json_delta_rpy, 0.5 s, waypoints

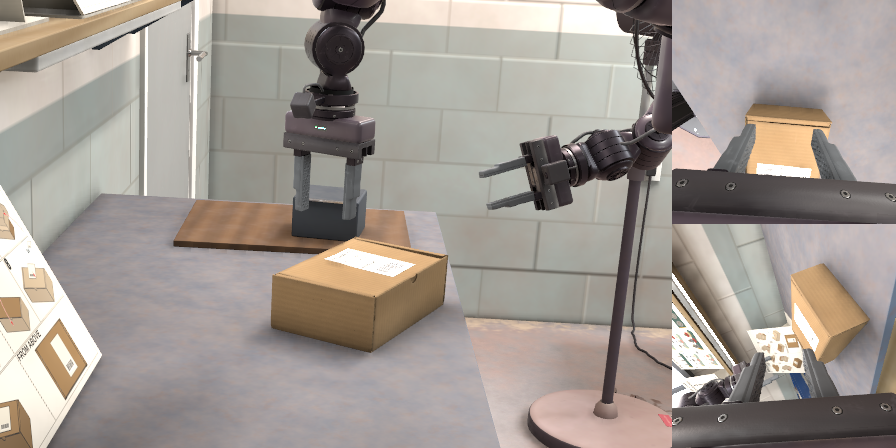R 399 -117 1035, 68 70 -24, -35 1 -94, 40. L 507 239 1062, 0 0 -100, 100 -2 0, 60. Base. Camera -129 1478 1412, 43 -86 -26, -89 -46 5

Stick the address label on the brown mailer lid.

{"right": {"position": {"x": 0.7, "y": -0.8, "z": -0.5}}, "left": {"position": {"x": 0.8, "y": -0.9, "z": 0.5}, "rotation": {"roll": 0.3, "pitch": 0.1, "yaw": 0.0}}, "base": {"forward": 0.0, "left": 0.1, "turn_left": 0.0}}
